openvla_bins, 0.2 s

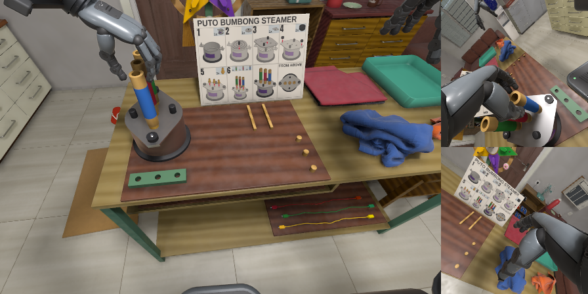R 352 -197 376, 0 64 77, -6 -77 64, 96, tips 17 -13 122, 29 106 123, 6 107 125, -18 107 121. L -187 -161 449, -1 63 78, -100 4 -5, 43, tips 17 -17 123, 26 -77 125, 6 -77 124, -15 -77 121. Camera 1326, 0 -64 -77

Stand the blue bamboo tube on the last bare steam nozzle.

128 128 128 128 128 128 255 128 128 128 128 128 128 128 128 128 128 128 128 122 120 110 128 128 128 119 128 129 128 128 127 128 128 127 128 128 127 128
